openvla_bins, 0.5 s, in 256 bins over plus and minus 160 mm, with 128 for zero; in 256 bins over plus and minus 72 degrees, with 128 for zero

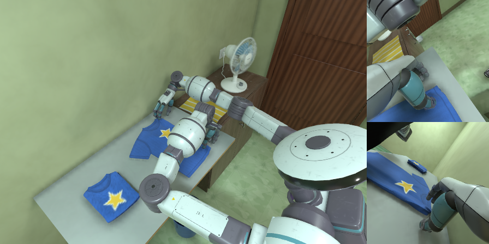R -130 -45 1403, -21 87 45, -58 26 -77, 66, tips 21 14 153, 30 101 154, 6 100 154. L 142 119 1234, -21 86 46, -59 27 -76, 68, tips 21 -15 153, 30 -107 154, 6 -101 155. Camera 970, 0 -73 -69

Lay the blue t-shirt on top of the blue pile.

129 115 117 138 134 122 140 128 128 128 128 128 128 128 128 128 129 115 117 137 133 123 140 128 128 128 128 133 128 128 128 128
